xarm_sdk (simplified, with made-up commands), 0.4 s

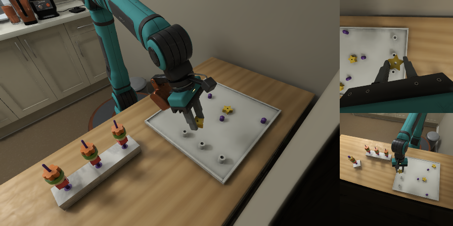R 730 -35 152, 32 13 -94, 36 -93 0, 37. Camera 974 -306 540, -58 42 -70, 63 77 -6
arm.set_servo_cartesian([730.3, -34.8, 152.0, -179.8, -20.1, 20.9])
arm.set_gripper_position(284)

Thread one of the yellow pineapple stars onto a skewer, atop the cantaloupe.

arm.set_servo_cartesian([684.2, -144.9, 172.6, -180.0, -20.2, 14.8])
arm.set_gripper_position(271)
